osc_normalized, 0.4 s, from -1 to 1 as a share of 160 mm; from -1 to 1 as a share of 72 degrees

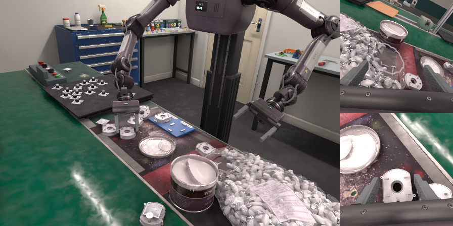R 555 -58 27, 38 51 -77, 80 -59 0, 69. L 362 367 138, 91 -22 -35, -12 -95 29, 110. Base. Camera 1128 623 557, -70 -56 -45, -65 76 5

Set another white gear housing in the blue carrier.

[0.000, 0.000, 0.000, 0.000, 0.000, 0.000, 0.15, 0.000, 0.000, 0.000, 0.000, 0.000, 0.000, -1.00, 0.000, 0.000, 0.000]
